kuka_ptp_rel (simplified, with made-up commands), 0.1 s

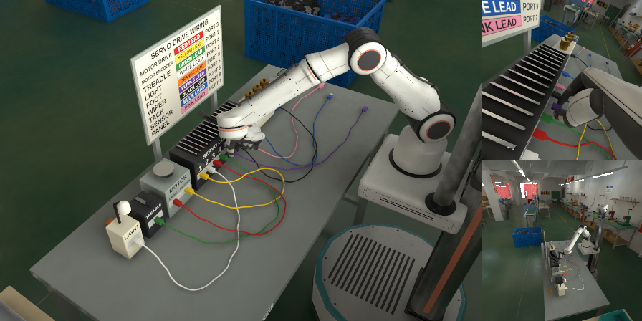R joints -39 40 86 -64 88 126, 625 248 75, 26 0 -97, -1 -100 0, 1, tips 21 51 176, 23 83 178, 10 64 89, -15 61 79, -32 60 72. Torso joints 516. Base. Camera -27 1218 1095, 40 -62 -67, -85 -53 -1

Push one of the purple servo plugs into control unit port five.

PTP_REL {A1 0.12, A2 0.21, A3 -0.37, A4 -0.05, A5 0.07, A6 -0.21}
GRIP(0.5)
